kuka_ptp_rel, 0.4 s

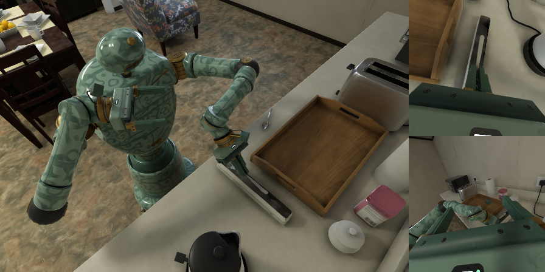R joints 101 40 -34 133 -132 77 24, 436 -47 369, 58 81 -7, 81 -59 -1, 110. L joints 114 28 -92 104 -151 98 50, 627 90 84, 66 0 -75, 1 -100 1, 6. Torso joints 216. Camera 853 -238 796, -48 38 -79, 68 73 -6

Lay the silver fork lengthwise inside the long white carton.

R: PTP_REL {A1 0.01, A2 -0.06, A3 -0.08, A4 -0.02, A5 -0.08, A6 0.00, A7 0.02}
L: PTP_REL {A1 -0.40, A2 0.32, A3 -0.07, A4 0.24, A5 -0.29, A6 -0.25, A7 0.15}
L: GRIP(0.0)
